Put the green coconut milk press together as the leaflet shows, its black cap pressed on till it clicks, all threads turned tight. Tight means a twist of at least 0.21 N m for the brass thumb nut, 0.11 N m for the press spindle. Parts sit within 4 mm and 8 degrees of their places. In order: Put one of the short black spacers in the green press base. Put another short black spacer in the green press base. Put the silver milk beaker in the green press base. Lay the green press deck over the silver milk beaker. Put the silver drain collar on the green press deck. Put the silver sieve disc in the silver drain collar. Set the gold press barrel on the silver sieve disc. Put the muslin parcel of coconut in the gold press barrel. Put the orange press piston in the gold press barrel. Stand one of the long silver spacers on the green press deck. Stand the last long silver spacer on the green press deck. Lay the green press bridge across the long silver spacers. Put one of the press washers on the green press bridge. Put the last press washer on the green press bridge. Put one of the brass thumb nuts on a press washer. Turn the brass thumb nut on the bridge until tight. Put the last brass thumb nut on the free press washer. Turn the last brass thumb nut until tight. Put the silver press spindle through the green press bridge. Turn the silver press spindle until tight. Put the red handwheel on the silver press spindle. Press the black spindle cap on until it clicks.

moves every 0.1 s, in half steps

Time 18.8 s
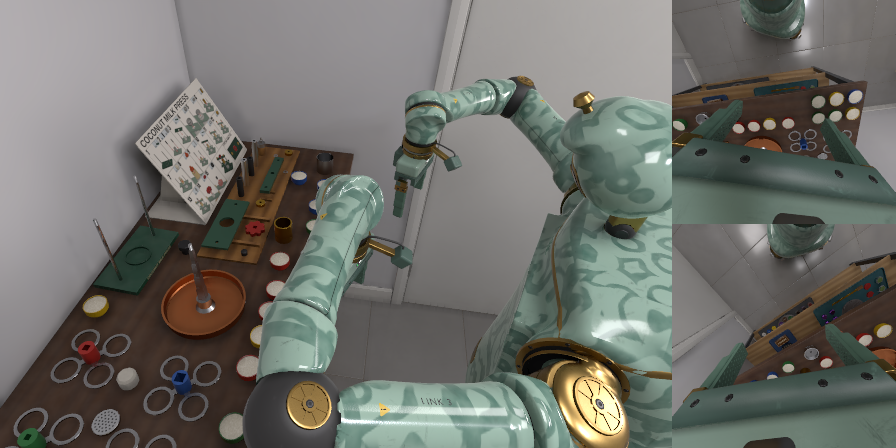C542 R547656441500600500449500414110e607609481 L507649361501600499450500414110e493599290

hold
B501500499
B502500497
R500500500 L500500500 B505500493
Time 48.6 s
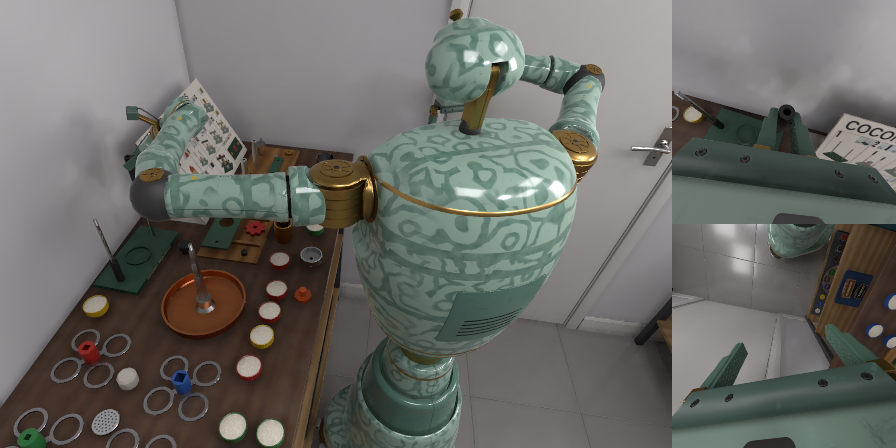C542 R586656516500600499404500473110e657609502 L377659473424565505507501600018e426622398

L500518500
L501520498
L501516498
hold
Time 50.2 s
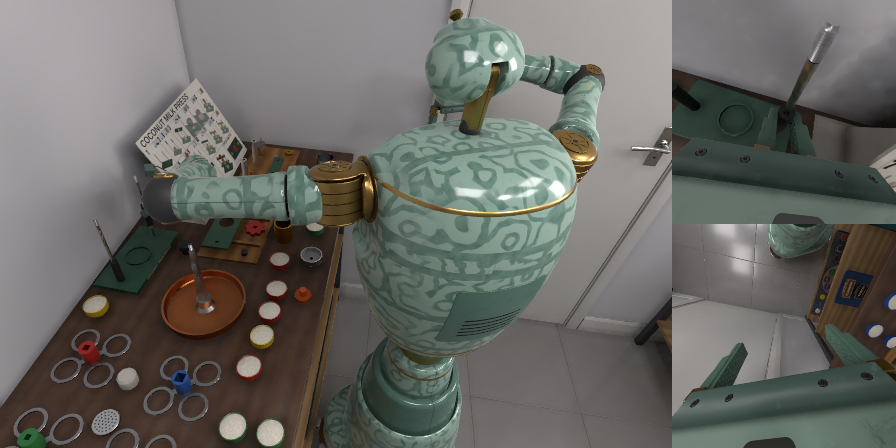C542 R586656516500600499404500473110e657609502 L378700472424565505507501600018e426630405

L503568500
L503552500
L503530500
L503514500
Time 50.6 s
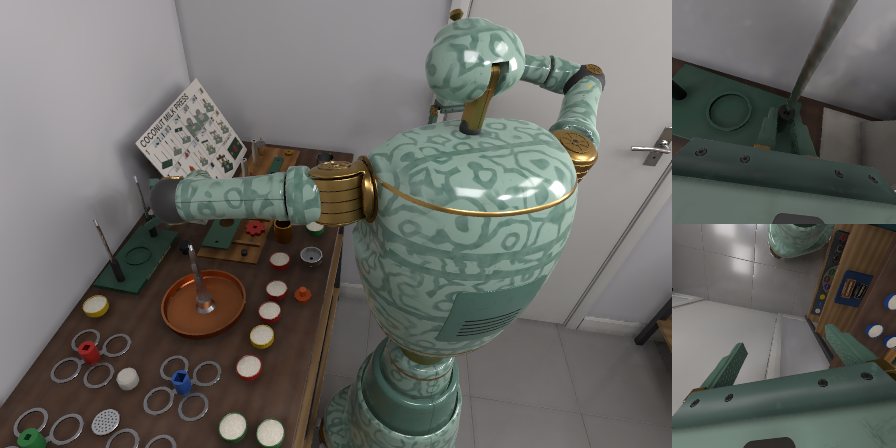C542 R586656516500600500404500473110e657609502 L377708472423564505507501600018e427634410

L503510500500502497500
hold
hold
L501510498500500497513
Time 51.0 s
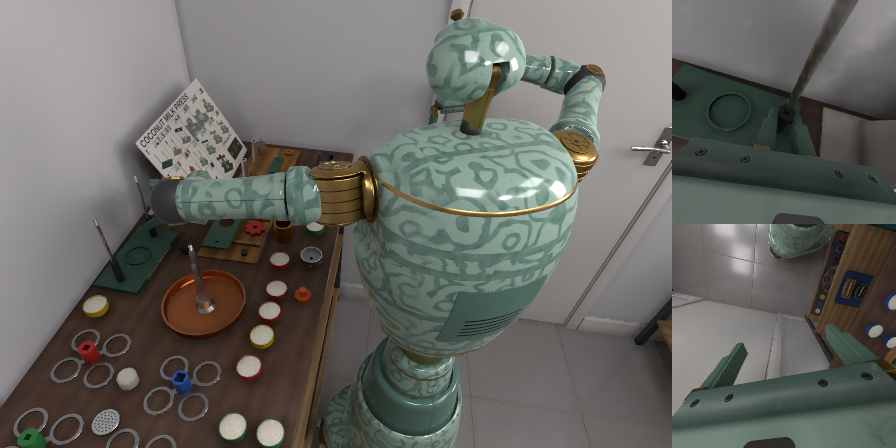C542 R586656516500600500404500473110e657609502 L378709472423564505507500600019e427634409

hold
hold
hold
L501494498
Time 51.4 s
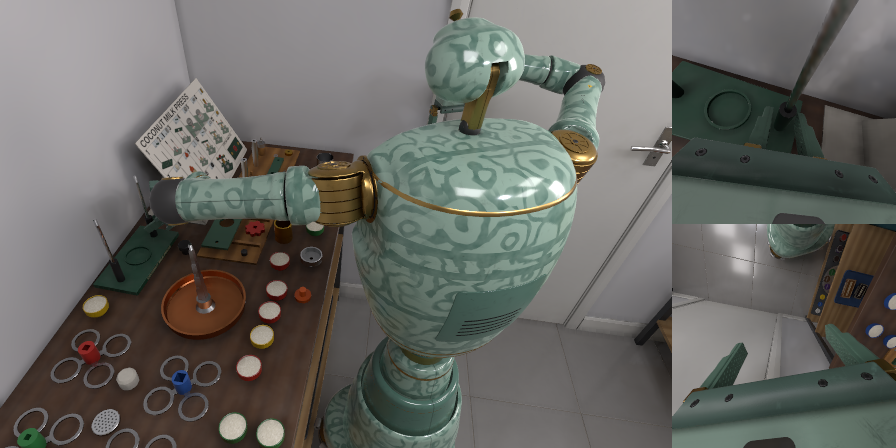C542 R586656516500600499404500473110e657609502 L378710472424565505507501600031e427634410

L500484500
L500472500
L501450498
L501430498
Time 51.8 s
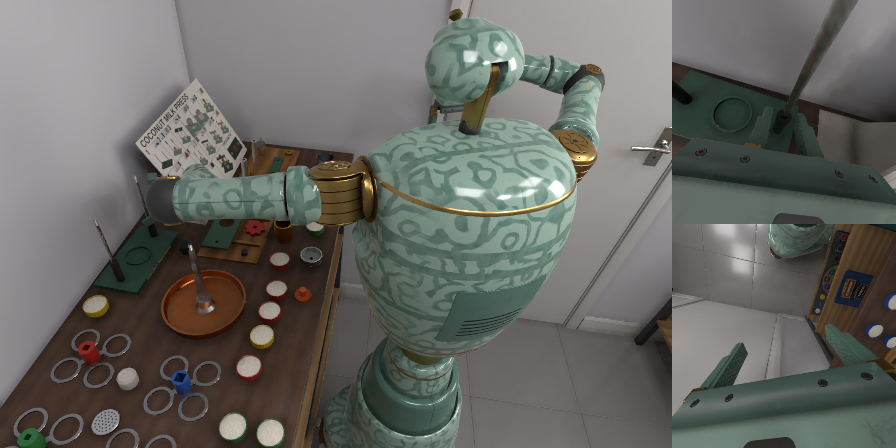C542 R586656516500600499404500473110e657609502 L378702472424565505508500600031e427632407

L500410500
L500398500
L500390500
L502390501
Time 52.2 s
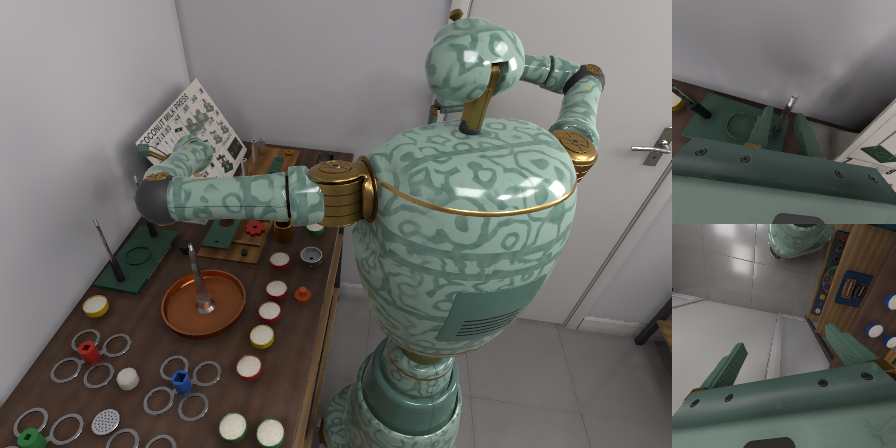C542 R586656516500600499404500473110e657609502 L378683473424565506508500600031e426626401

L508400506500502500500
L517416513498504499503
L532442527500508497500
L549468541499514494503
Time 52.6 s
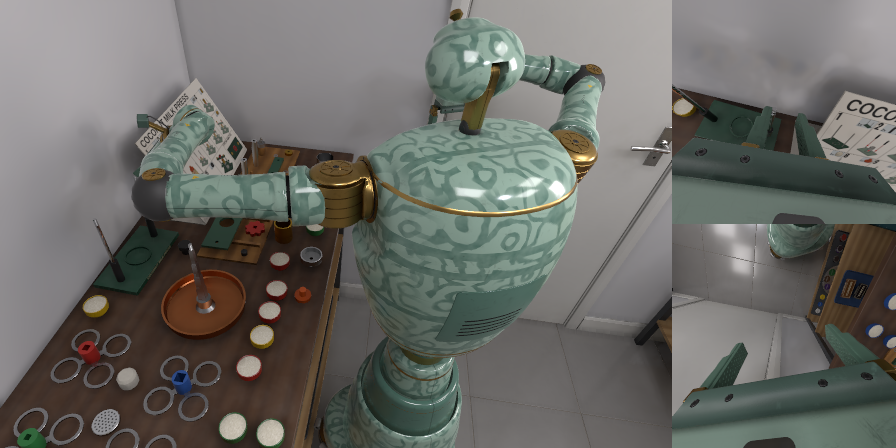C542 R586656516500600499404500473110e657609502 L383665477426566509513500599037e426623399

L567496554499520494500
L580518564499522494503e501498538
L586530569498524493500
L587528570498524493503
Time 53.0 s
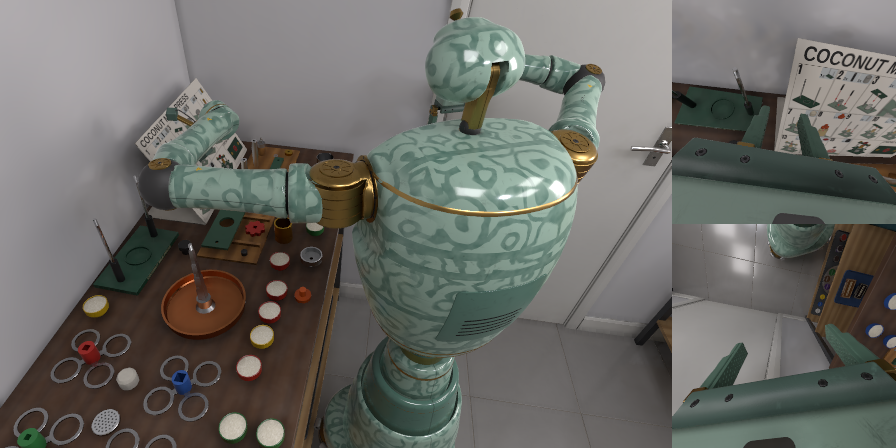C542 R586656516500600500404500473110e657609502 L398668489430569519527501596040e426623407

L589532568498524493500
L590532570498524493504
L589530568496526492500
L589530568496526492503
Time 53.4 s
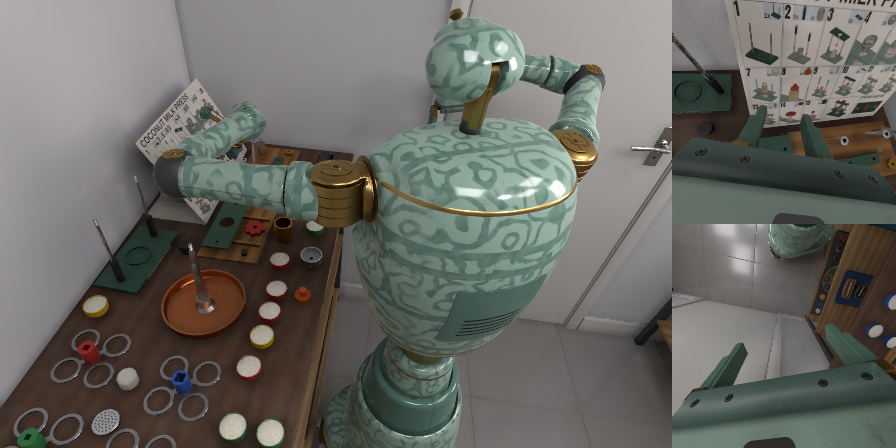C542 R586656516500600499404500473110e657609502 L419675505440574530546501589050e428626419

L589530568498526493500
L589530568498524493503e522510563
L589530568498524493500e527508566
L589530568495526494503
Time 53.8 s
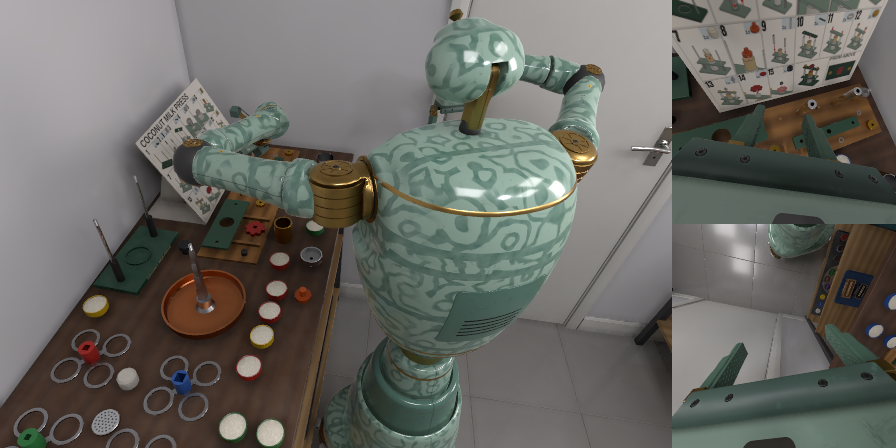C542 R586656516500600500404500473110e657609502 L435681518448577537559501581053e433628433

L590528567495526494500
L590528567496526495504
L590530567496524495500
L590530567495524494503
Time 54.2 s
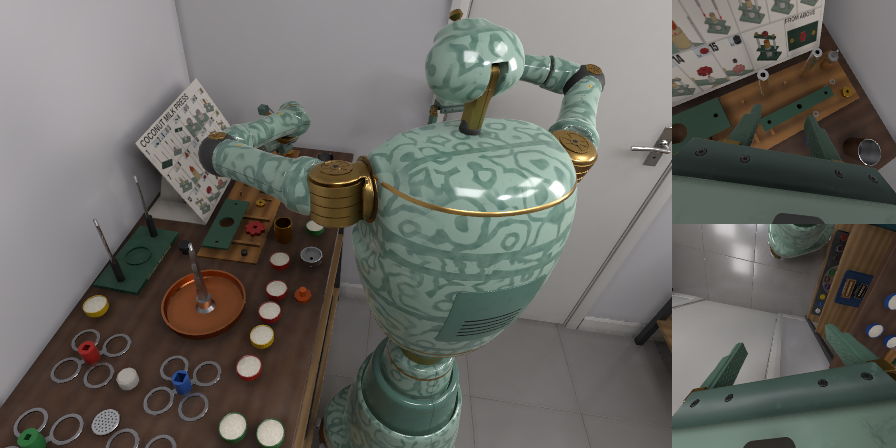C542 R586656516500600500404500473110e657609502 L457689535460581543574501567063e442632447

L590530567495526494500
L588528566495526496503
L588530566495526496500
L588530566495524496503
